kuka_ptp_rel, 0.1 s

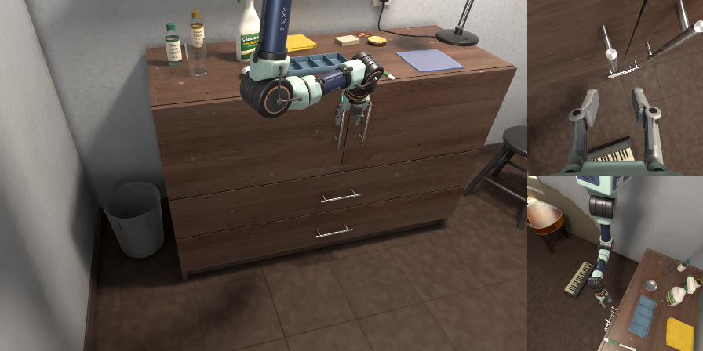R joints -109 -15 110 21 -82 -60, -178 257 771, -41 9 -91, 20 98 0, 46. Torso joints 301. Base. Camera 817 -235 1392, -77 17 -62, 21 98 1

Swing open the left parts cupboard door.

PTP_REL {A1 -0.64, A2 0.26, A3 -0.50, A4 -0.12, A5 0.46, A6 0.51}
